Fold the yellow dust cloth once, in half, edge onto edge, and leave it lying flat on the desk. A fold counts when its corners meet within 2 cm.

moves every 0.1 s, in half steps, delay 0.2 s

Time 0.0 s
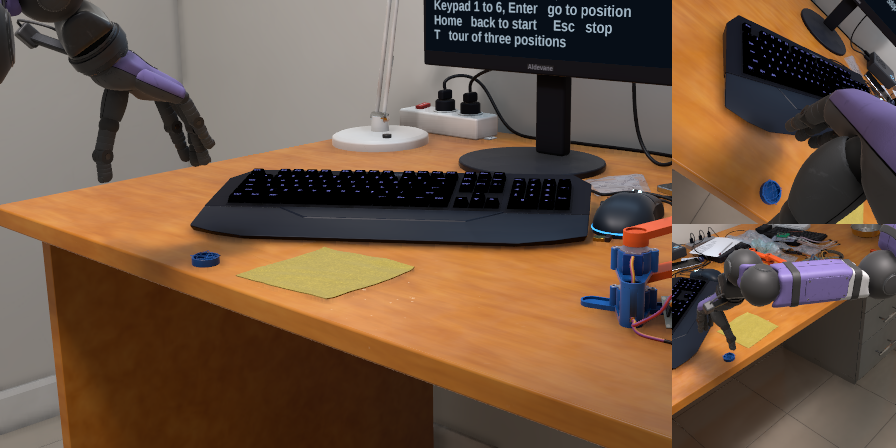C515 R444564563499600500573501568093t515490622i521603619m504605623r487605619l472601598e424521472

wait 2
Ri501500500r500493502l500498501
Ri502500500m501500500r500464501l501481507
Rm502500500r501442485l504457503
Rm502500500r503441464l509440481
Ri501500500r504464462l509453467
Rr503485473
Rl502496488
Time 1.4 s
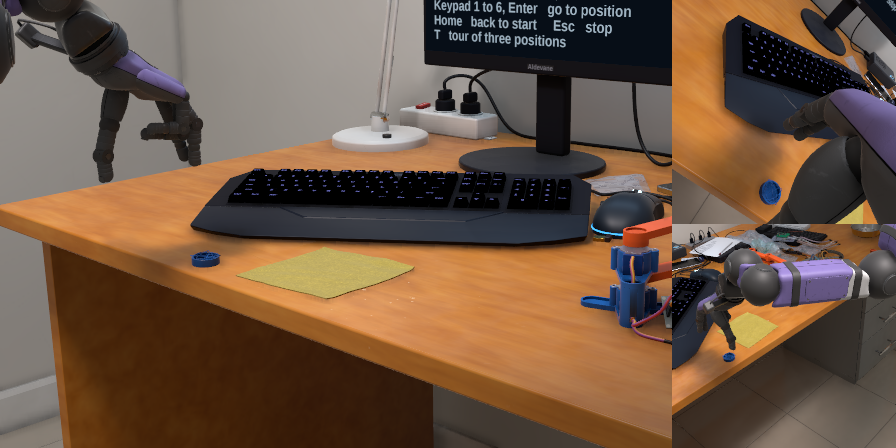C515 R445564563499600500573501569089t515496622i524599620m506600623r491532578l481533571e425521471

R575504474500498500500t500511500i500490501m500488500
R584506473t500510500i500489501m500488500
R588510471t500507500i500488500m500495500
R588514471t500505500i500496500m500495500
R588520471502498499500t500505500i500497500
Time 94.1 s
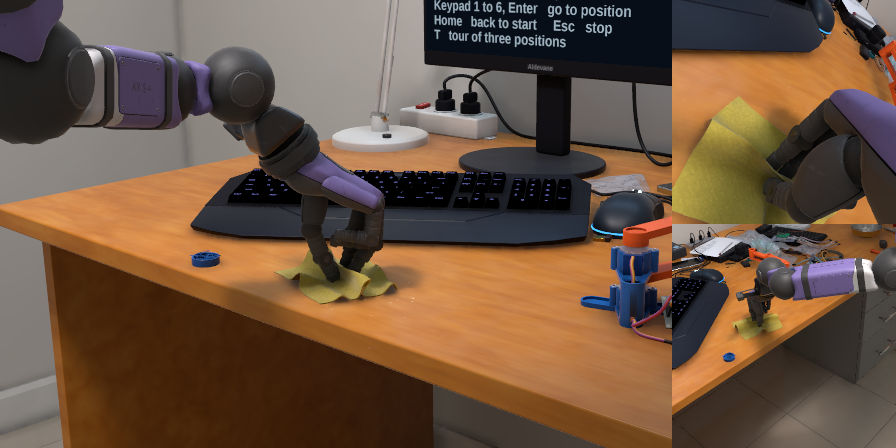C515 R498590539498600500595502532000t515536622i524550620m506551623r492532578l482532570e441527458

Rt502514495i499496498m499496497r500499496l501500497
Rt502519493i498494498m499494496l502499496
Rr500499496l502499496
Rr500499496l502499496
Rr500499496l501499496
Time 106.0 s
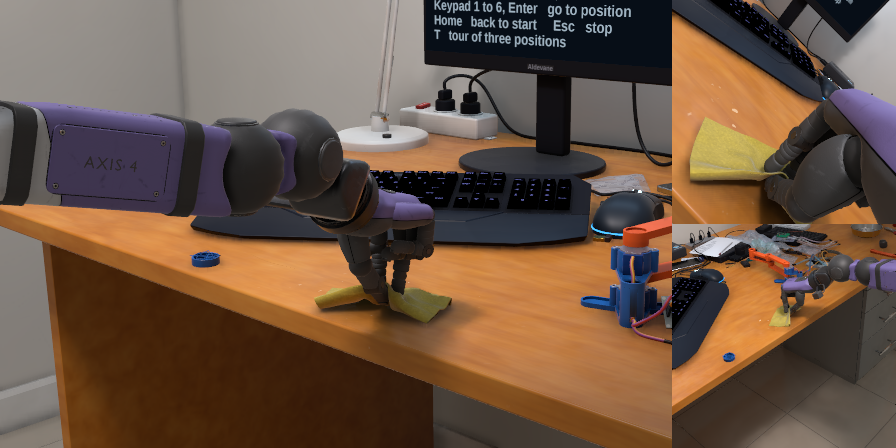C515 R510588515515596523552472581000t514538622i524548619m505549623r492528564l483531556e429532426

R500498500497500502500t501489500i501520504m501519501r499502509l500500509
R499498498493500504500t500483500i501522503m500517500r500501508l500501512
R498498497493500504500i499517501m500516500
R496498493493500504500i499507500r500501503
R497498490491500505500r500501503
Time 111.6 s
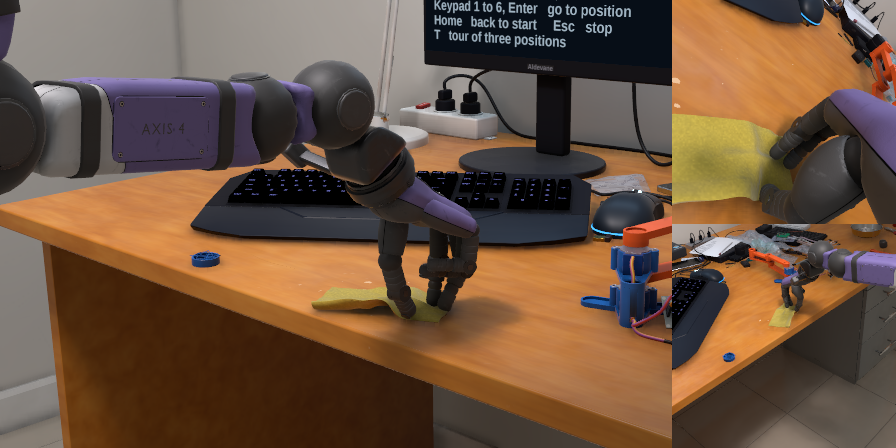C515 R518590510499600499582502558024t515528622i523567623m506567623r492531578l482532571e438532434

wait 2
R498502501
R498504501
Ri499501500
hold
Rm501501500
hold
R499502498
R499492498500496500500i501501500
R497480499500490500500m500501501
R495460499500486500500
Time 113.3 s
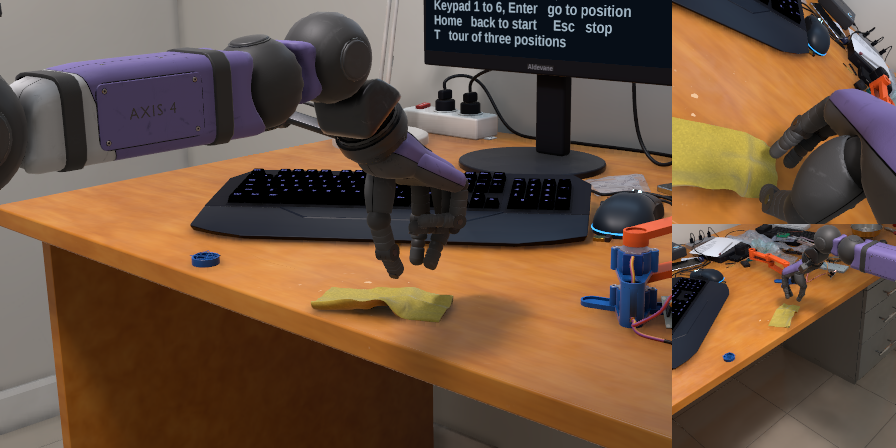C515 R513576508500600499568500573024t515528622i524567623m506568623r492531578l482532571e435532430

R483486494501492502500
hold
R498500501
hold
R501500502t500495500i500505500m500504500
R502502503500506500500t500488500i500512500m500512500
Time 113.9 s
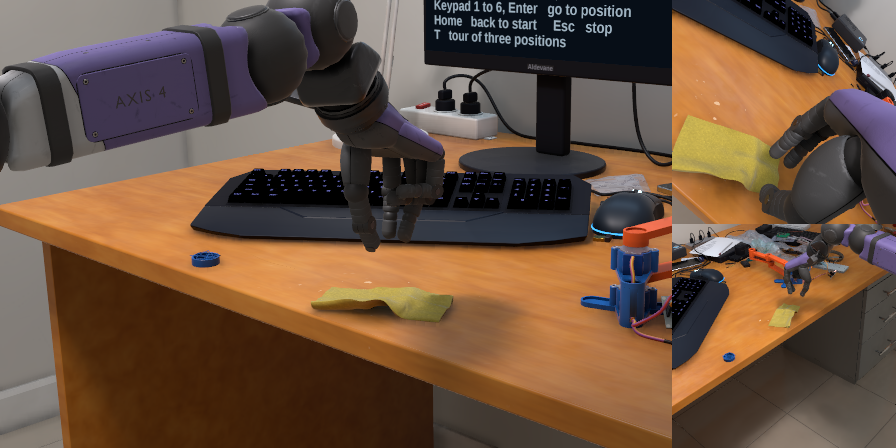C515 R509572507500600500563500578024t515528622i524567623m506568623r492531578l482532571e434532429

R503504505500514500500
R502508503500522500500
R507510503500526500500m500502500
R507510503500530500500
R505510504499534498500
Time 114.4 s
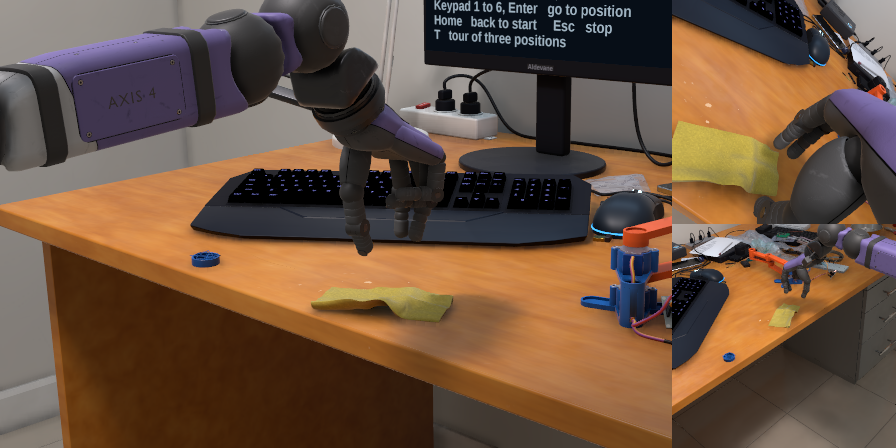C515 R510573508499600500573501568047t515517622i524579623m506579623r492531578l482532571e433532428

R503512505499536498500
R505514504497536499500
R505514504498536501500
R505514504500536500500
R505514504500536500500
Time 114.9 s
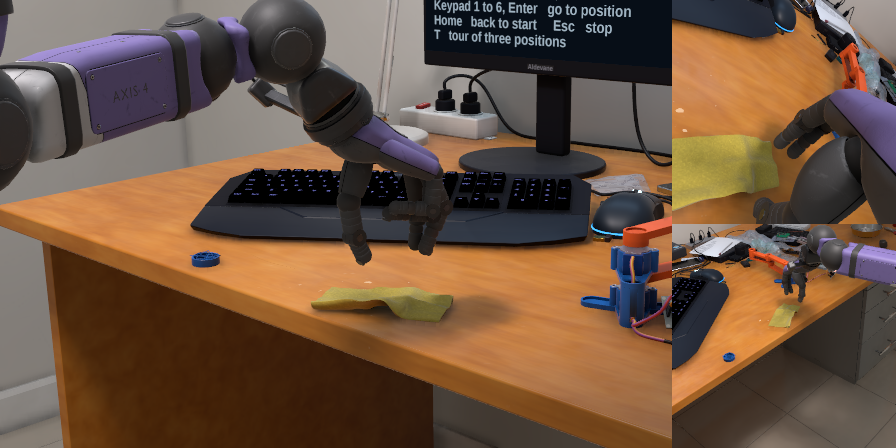C515 R511576510499600500591501541048t515516622i524579623m506579623r492531578l482532571e437532435

R505512504498536501500
R503512505498538501500
R502514503497538499500
R502514503497536499500
R502514503500534500500
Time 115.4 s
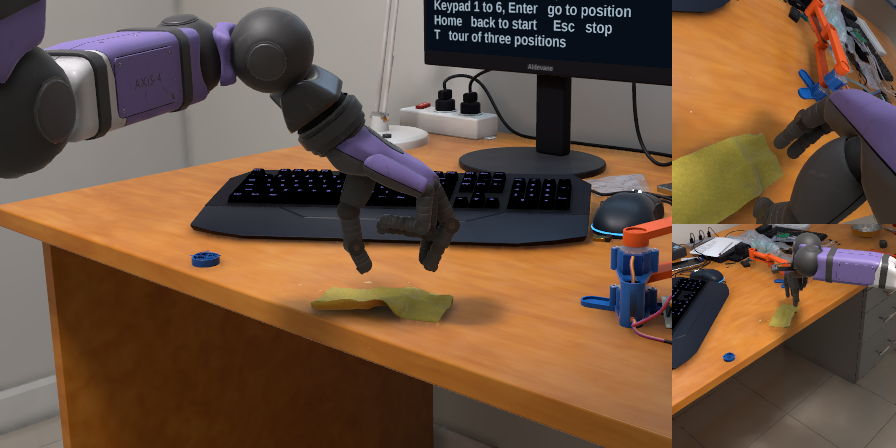C515 R512580511499600501600501507048t515516622i524579623m506579623r492531578l482532571e442530448

R504512502500526500500
R503508501
R503502501500504500500
hold
R500500500
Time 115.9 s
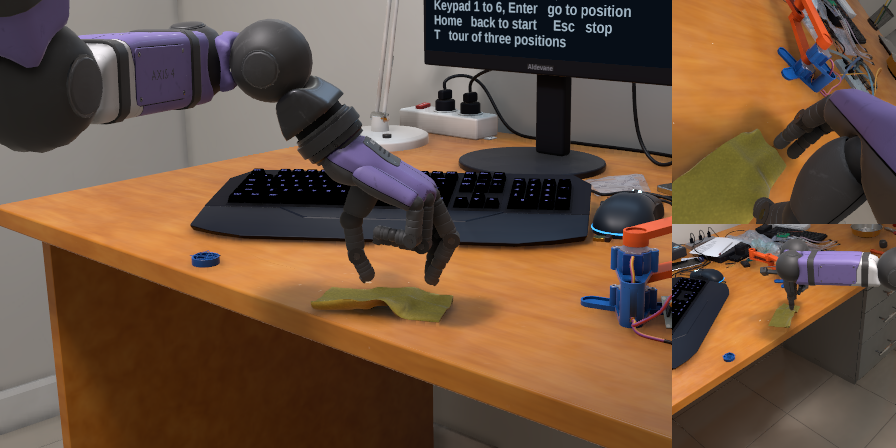C515 R512582511499600501599501489048t515516622i524579623m506579623r492531578l482532571e444528455

hold
hold
R500504500
R500508500
R500510500
R500508500
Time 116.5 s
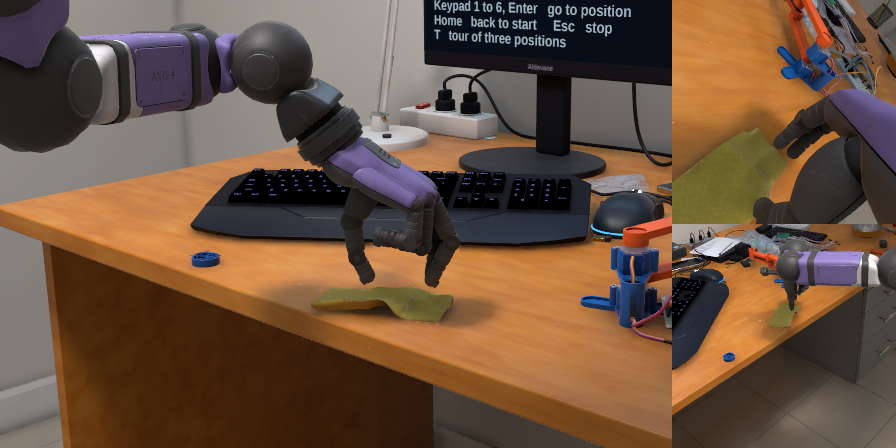C515 R512583511499600501599501489048t515516622i524579623m506579623r492531578l482532571e444528455

R500508500
R500510500
R500510500
R500508500
R500508500
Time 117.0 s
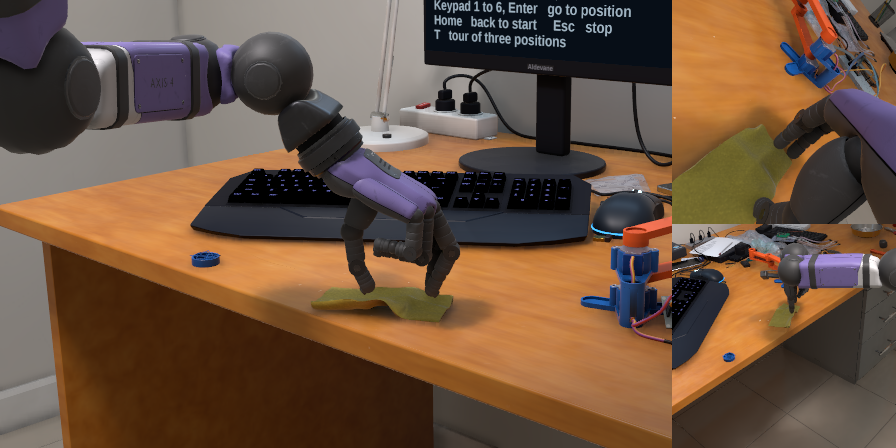C515 R512586511499600501599501489048t515516622i524579623m506579623r492531578l482532571e443528454

R500510500
R500510500
R500508500
R500508500
R500510500
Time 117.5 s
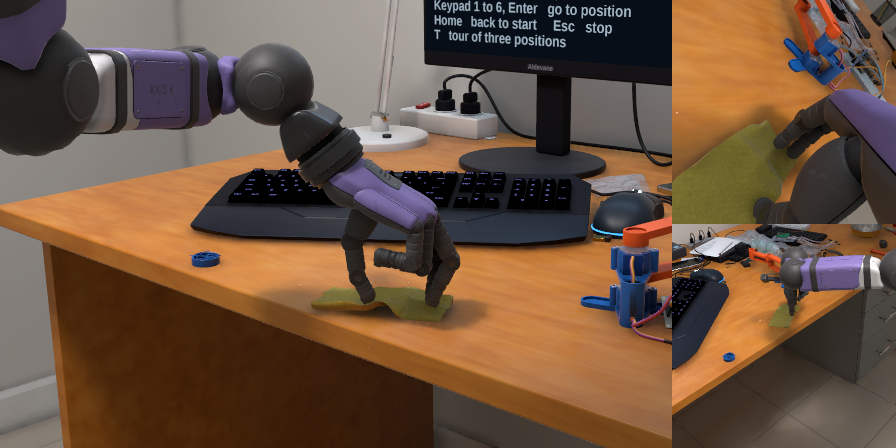C515 R512588511499600501599501489048t515516622i524579623m506579623r492531578l482532571e443528454

R500510500
R500508500
R500508500
R500500500
hold
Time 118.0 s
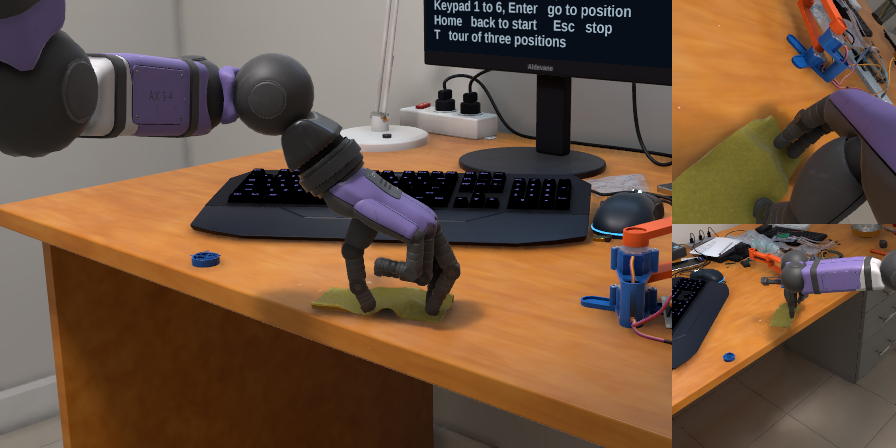C515 R512590511499600501599501488047t515516622i524579623m506579623r492531578l482532571e443528453

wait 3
Rm501500500
Ri500501500
R500494500
R500488500
R500480500
R500474500m499500500
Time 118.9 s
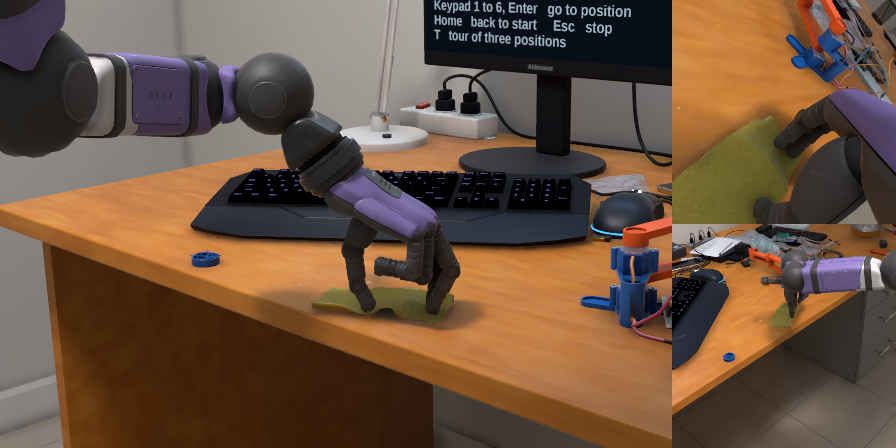C515 R512589511499600501599501489048t515516622i524579623m507579623r492531578l482532571e443528453

R500480500
hold
hold
hold
R500498500500490500500t500501500i500498500m500498500
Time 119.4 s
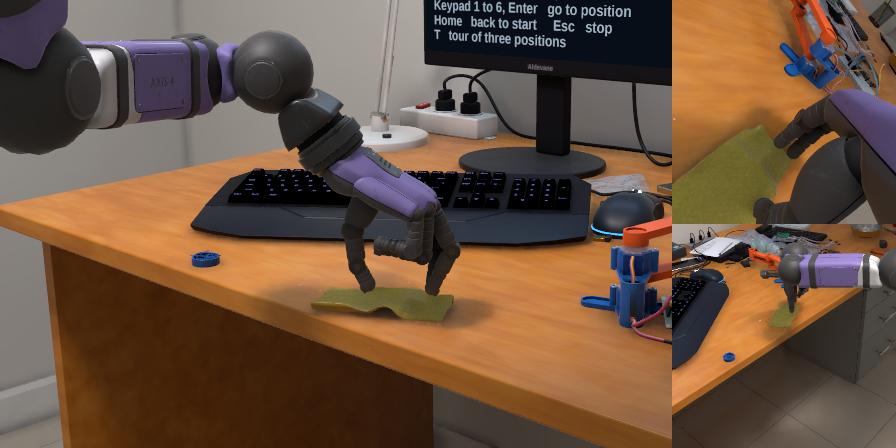C515 R512585511499600501599501489048t515516622i524579623m506579623r492531578l482532571e443528454

R500496500499480498500t500504500i500495500m500495500
R499496498499474498500i500495500
R501494502499470498500i500495500m500495500
R500494500498466497500t500502500i500496500m500495500
R500494500498462497500t500503500i500496500
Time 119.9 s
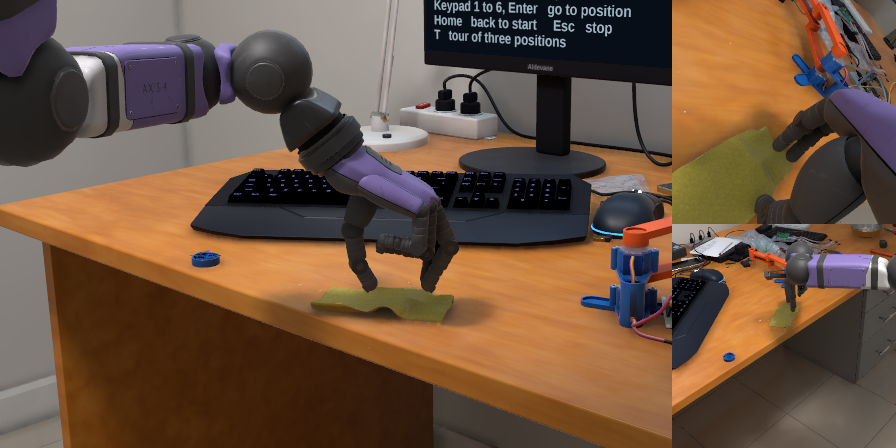C515 R512584511500600500600500507039t515520622i524574623m506574623r492531578l482532571e442530448

R501494502499456498500t500504500
R504492502498452497500t500501500i500501500
R505494504500448496500t500505499i500498500m500497499r500500498l501500499
R504494507500446496500t500502500i500499500m501500500r500500499l501500500
R505496504500446496500t500505499i500498500m500498500l501500500
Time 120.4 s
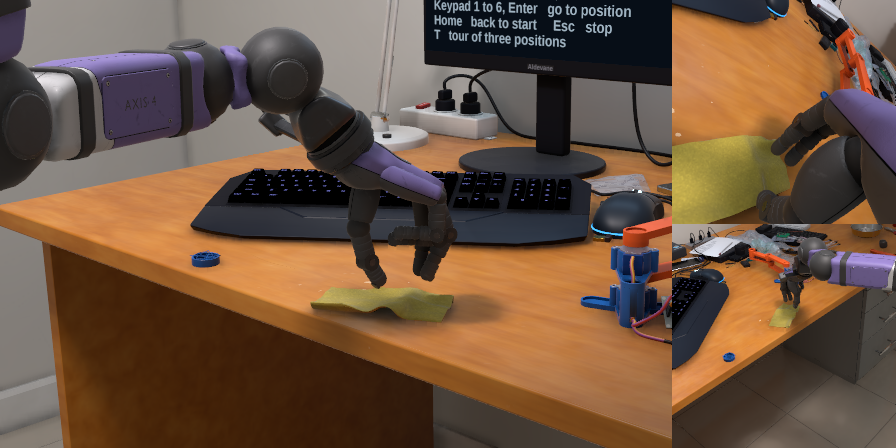C515 R513582512504600498588498547032t515523622i524571623m506569623r492531578l482532570e438532435

R504498507501446497500t499500500i500501500m500501500l500500501
R505504504499446498500i500501500m500501500
R505504504498446497500
R505506504498446497500t500499500
R504508502499446498500
